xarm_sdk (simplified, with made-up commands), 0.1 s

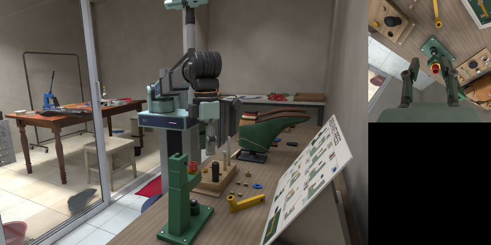R 738 593 202, 0 1 -100, 71 70 1, 45. Base. Camera 1337 842 420, -86 -46 -22, -46 89 -3
arm.set_servo_cartesian([738.0, 593.3, 202.3, 179.7, -0.2, 134.6])
arm.set_gripper_position(400)
base.move(0.0, 0.0, 0.0)

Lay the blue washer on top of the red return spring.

arm.set_servo_cartesian([679.8, 621.9, 181.3, 179.8, -0.2, 134.5])
base.move(-0.2, 0.0, 0.0)
